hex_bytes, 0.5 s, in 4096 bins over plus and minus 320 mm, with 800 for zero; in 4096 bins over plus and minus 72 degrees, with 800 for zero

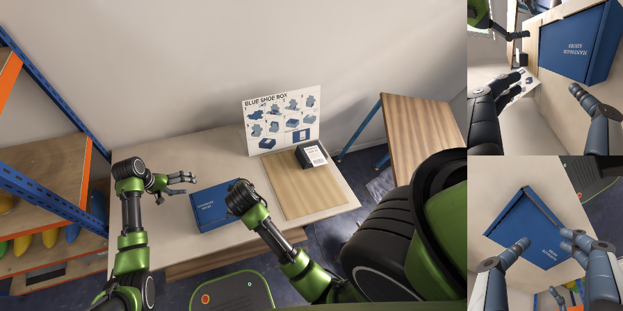R 4 797 311, -17 98 3, -28 -2 -96, 46, tips 0 -32 146, 12 31 147, -12 31 147. L -181 767 374, 82 54 21, -51 84 -16, 76, tips 0 47 145, 12 -46 147, -12 -46 146. Base. Head -16 56. Camera 972, 0 83 56, 100 0 0

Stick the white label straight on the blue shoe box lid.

9DE5AC74771564CB8DA308008008008008008008008008008347E789D806808816656800800800800800800800800800800800800800800
